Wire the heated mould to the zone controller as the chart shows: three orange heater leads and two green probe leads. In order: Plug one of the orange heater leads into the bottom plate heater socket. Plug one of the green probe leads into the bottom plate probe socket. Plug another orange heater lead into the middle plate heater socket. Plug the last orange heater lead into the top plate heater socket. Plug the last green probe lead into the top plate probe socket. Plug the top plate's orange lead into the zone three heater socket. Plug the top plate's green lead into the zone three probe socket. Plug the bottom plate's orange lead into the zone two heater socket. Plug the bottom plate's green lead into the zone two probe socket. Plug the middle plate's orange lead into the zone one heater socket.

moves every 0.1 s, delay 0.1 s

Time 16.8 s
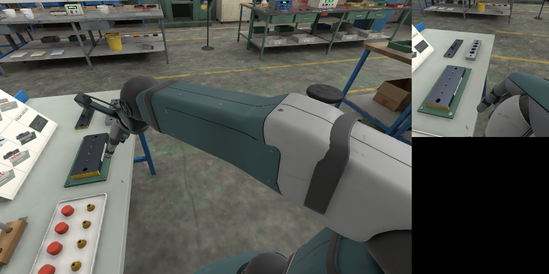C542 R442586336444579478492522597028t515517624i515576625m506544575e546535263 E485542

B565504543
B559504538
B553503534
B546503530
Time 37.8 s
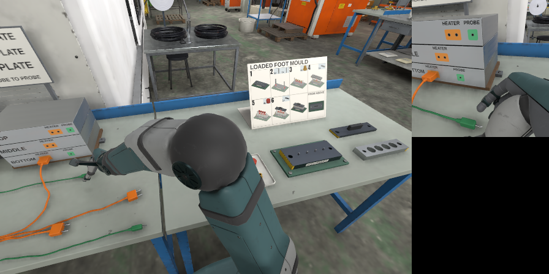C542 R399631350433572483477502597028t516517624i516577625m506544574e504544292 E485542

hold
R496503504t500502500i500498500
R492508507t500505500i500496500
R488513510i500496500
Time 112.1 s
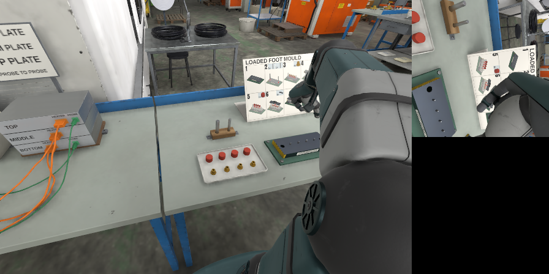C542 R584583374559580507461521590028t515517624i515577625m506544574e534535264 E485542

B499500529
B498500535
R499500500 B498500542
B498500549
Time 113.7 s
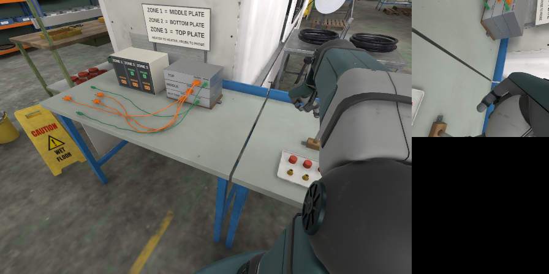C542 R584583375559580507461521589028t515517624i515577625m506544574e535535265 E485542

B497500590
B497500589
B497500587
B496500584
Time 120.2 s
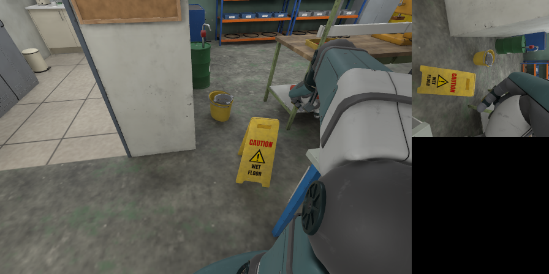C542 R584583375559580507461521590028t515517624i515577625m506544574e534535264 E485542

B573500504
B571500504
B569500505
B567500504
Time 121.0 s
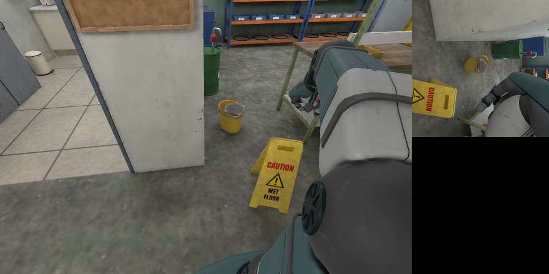C542 R584583374559580507461521589028t515517624i515577625m506544574e534535264 E485542

B556500502
B552500503
B550500504
B547500503
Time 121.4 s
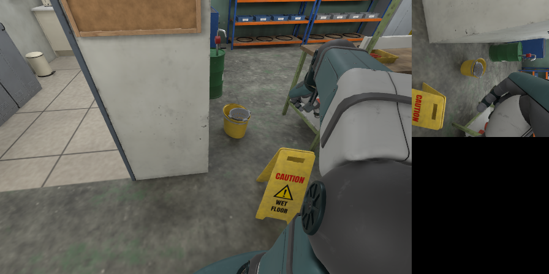C542 R584583374559580507461521590028t515517624i515577625m506544574e534535264 E485542

B544500503
B540500503
B537500503
B534500502
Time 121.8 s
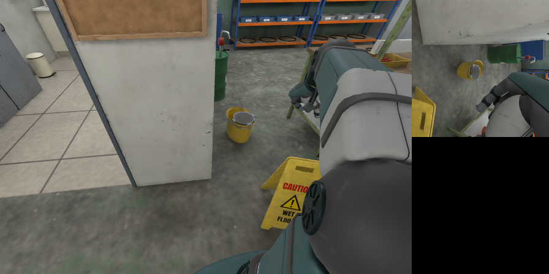C542 R584583374559580507461521590028t515517624i515577625m506544574e534535264 E485542

B531500502
B527500502
B524500502
B520500501
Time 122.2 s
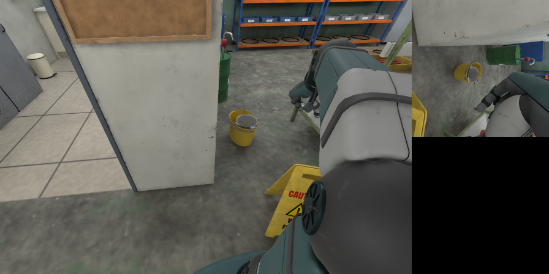C542 R584583374559580507461521590028t515517624i515577625m506544574e534535264 E485542

B517500501
B513500501
B509500500
B505500500
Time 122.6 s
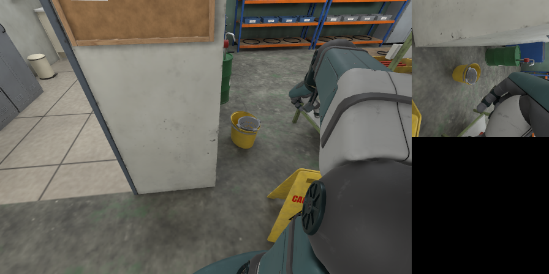C542 R584583374559580507461521590028t515517624i515577625m506544574e534535264 E485542

hold
hold
hold
hold
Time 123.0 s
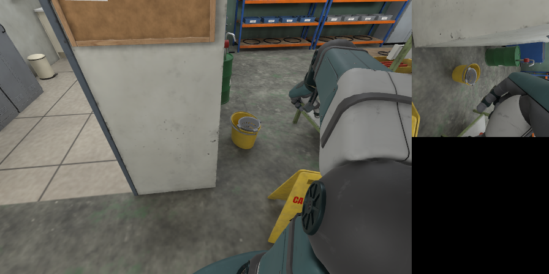C542 R584583374559580507461521590028t515517624i515577625m506544574e534535264 E485542

B501500496
B502500491
B503500484
B505500478
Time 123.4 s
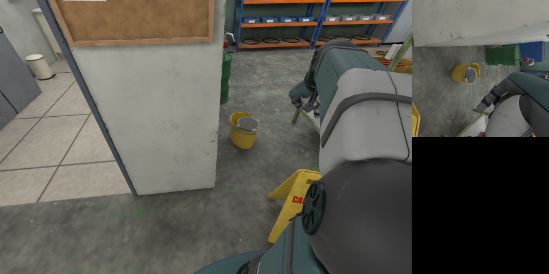C542 R584583375559580507461521590028t515517624i515577625m506544574e534535264 E485542

R501500500 B506500472
B507500467
B508500462
B510500456
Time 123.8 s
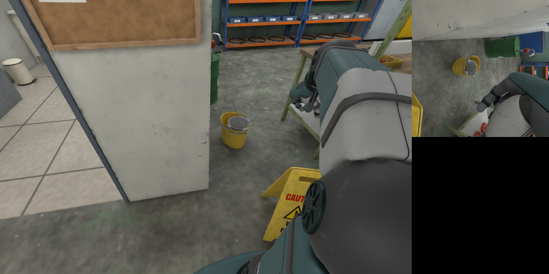C542 R584583374559580507461521590028t515517624i515577625m506544574e534535264 E485542

R500500500 B511500451
B512499445
B512499441
B513499437
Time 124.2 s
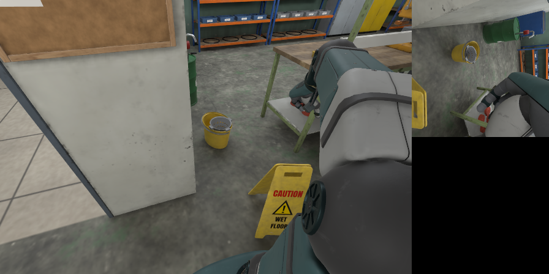C542 R584583374559580507461521590028t515517624i515577625m506544574e534535264 E485542

B514499434
R501500500 B516499429
B517499425
B517499421
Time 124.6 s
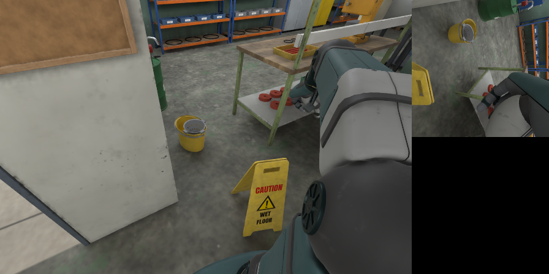C542 R584583374559580507461521590028t515517624i515577625m506544574e534535264 E485542

B517499419
B518498417
B519498414
B519498412
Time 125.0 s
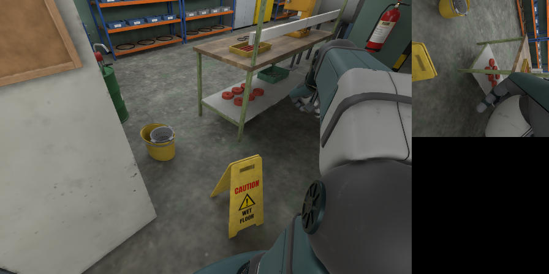C542 R584583374559580507461521590028t515517624i515577625m506544574e534535265 E485542

B519498412
R501500499 B519498411
B519498410
B519498410
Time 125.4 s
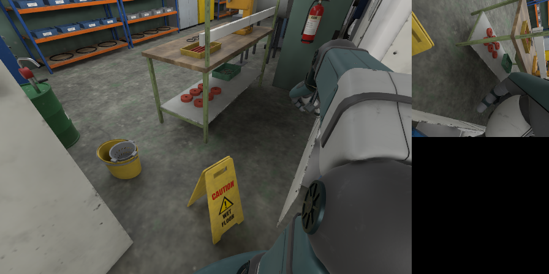C542 R584583374559580507461521590028t515517624i515577625m506544574e534535264 E485542

B520498410
B520498411
B519498412
B518498414
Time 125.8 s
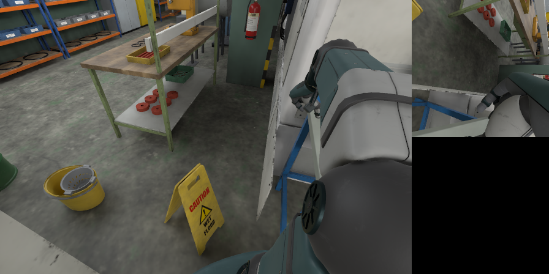C542 R585583374559580507461521590028t515517624i515577625m506544574e534535264 E485542

B518498415
B518498417
B517498420
B516498423
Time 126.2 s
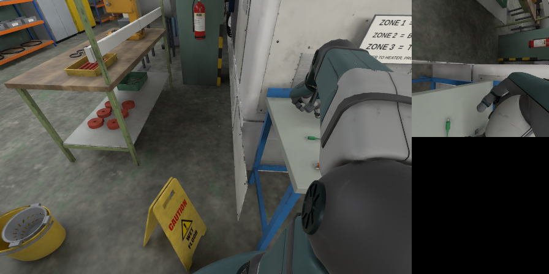C542 R585583374559580507461521590028t515517624i515577625m506544574e534535264 E485542

B516498426
B515498430
B514498434
B513498438
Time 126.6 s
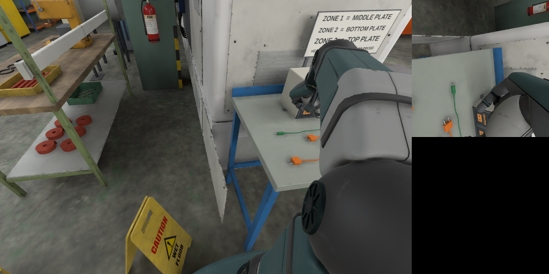C542 R584583374559580507461521590028t515517624i515577625m506544574e534535264 E485542

R500500500 B513499442
B512499447
B510499452
B508499456
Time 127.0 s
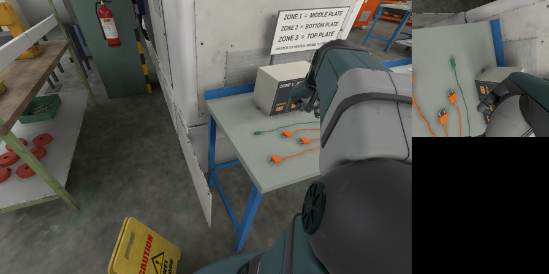C542 R584583374559580507461521590028t515517624i515577625m506544574e534535264 E485542

B508499462
B507499467
B506499473
R500499500 B504499479
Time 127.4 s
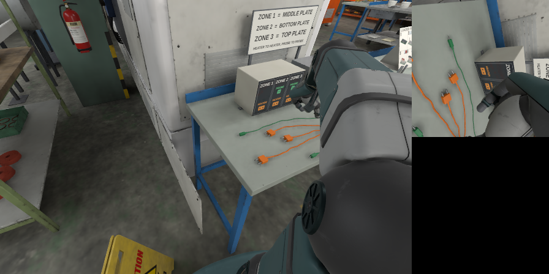C542 R584583374559580507461521590028t515517624i515577625m506544574e534535264 E485542

B503499484
R499500500 B501499490
hold
hold
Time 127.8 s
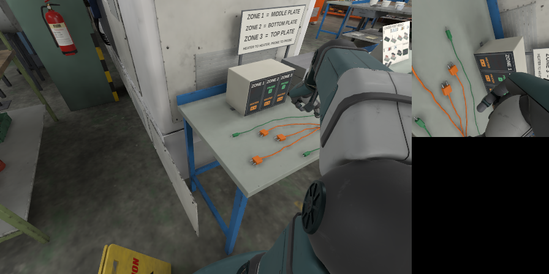C542 R584583374559580507461521590028t515517624i515577625m506544574e534535264 E485542

hold
hold
B502500500
B508500500
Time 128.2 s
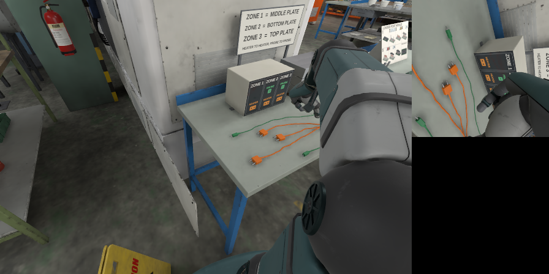C542 R584583374559580507461521590028t515517624i515577625m506544574e534535264 E485542

B515500501
B516500504
hold
hold
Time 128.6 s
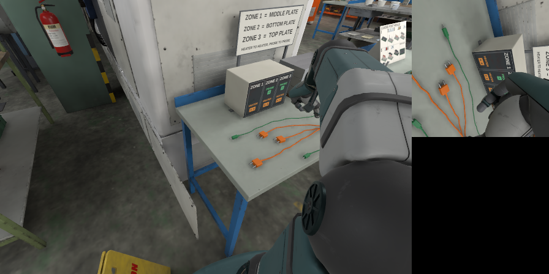C542 R584584374559580507461521589028t515517624i515577625m506544574e534535264 E485542

hold
hold
hold
hold
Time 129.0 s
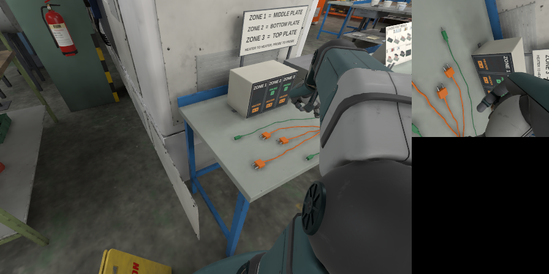C542 R584583374559580507461521590028t515517624i515577625m506544574e534535264 E485542

hold
hold
hold
R500514507502500500500
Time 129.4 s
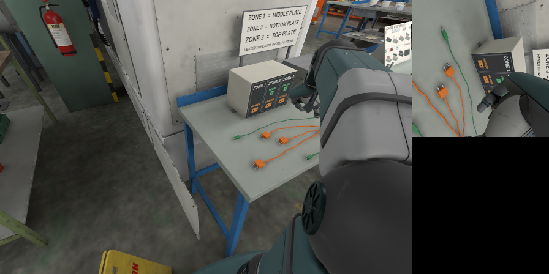C542 R584583374559580507461521590028t515517624i515577625m506544574e534535264 E485542

R500529514503501500500
R500543521505501501500
R499549524506501501500
R498553526507501501500
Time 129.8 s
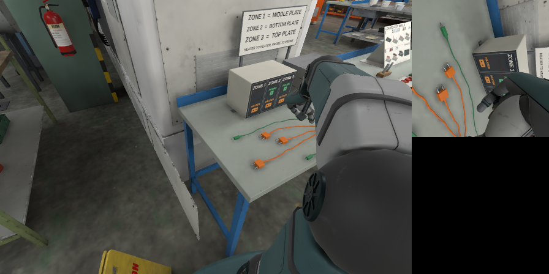C542 R584593379559580510462517591028t515517624i515577625m506544574e536534268 E485542

R498554527507501501500
R498554526507501501500
R498552525507501502500
R498546523506501501500
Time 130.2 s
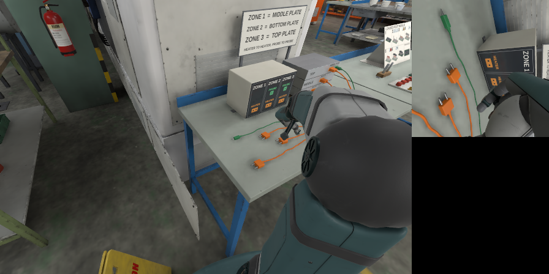C542 R584615390558580516463509593028t515517624i515577625m506544574e540535280 E485542

R498537519505501501500
R498521511
R498508504
hold
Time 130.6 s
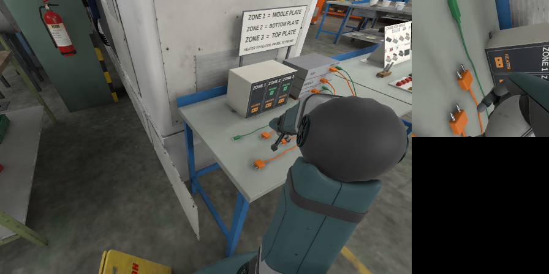C542 R584631398557580520465502593028t515517624i515577625m506544574e544537291 E485542

hold
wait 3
R499500500500500500500
hold
hold
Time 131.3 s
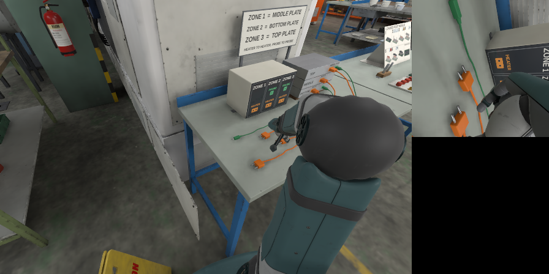C542 R583631398557580520464502593028t515517624i515577625m506544574e544537292 E485542

hold
R502504502
R503508505500500499500
R505513509
R506515510501500499500
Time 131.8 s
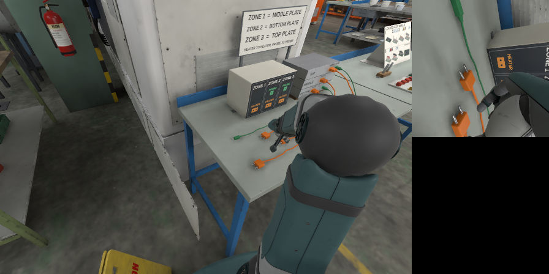C542 R584633399557580520464502593028t515517624i515577625m506544574e544538293 E485542

R508515509
R508514506500501499500
R508512504
R506509502500501500500
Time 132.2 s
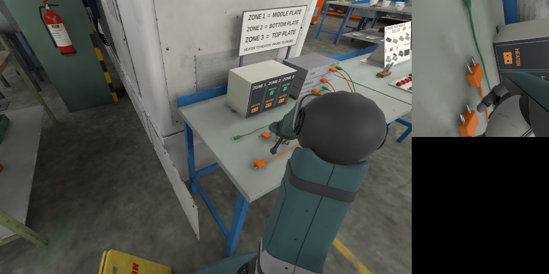C542 R587639403558579520465502594028t515517624i515577625m506544574e547540300 E485542

R504505501
hold
hold
Rt500505500i500495500
hold
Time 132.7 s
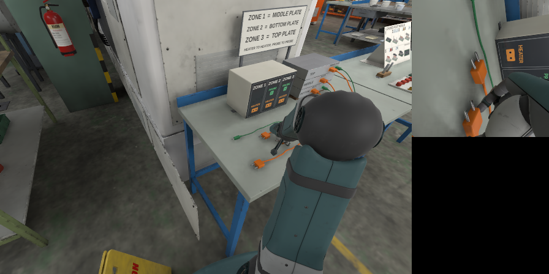C542 R588641403558579520465501594028t515517624i515576625m506544574e548541302 E485542

Rt500505500i500495500
Rt500504500i500495500
Rt500504500i500495500
Rt500504500i500494500
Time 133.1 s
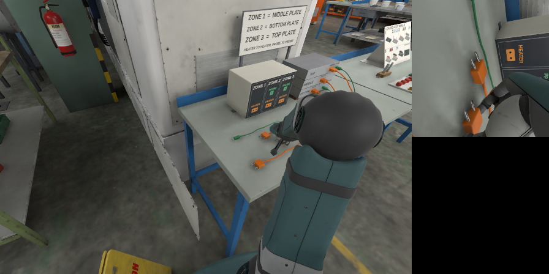C542 R588641403558579520465501594020t515522625i514572625m506544574e548541302 E485542

Rt501505500i501494500
Rt501502500i501496500
Rt500504499i501495499
Rt500506498i501492498m500500497
hold
Rt501508498i502491498m500500497
